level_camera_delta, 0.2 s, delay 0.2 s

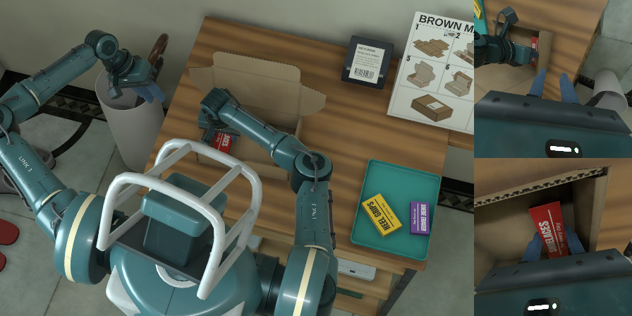R -83 1583 861, 5 99 13, -97 1 24, 44. L -250 1432 888, 48 87 -14, -83 50 25, 29. Base. Camera 1613, -3 89 45, 100 3 0

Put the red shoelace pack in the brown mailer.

R500510500500500500515 L500500500 B500500500
